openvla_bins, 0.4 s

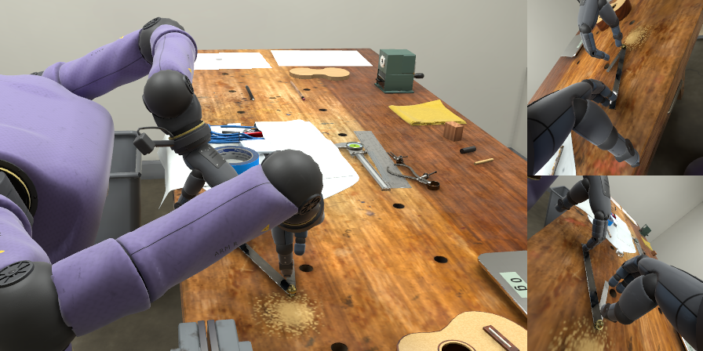R 36 109 873, 2 86 50, 20 -50 84, 31, tips 17 17 106, 26 63 106, 7 63 106. L -85 70 987, -17 88 44, -93 -29 22, 83, tips 17 11 104, 26 -92 106, 7 -92 106. Camera 1392, 3 -91 -40

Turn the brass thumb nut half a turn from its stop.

128 119 147 143 175 144 96 128 128 128 128 128 128 128 128 128 128 128 128 128 128 128 255 128 128 128 128 128 128 128 128 128
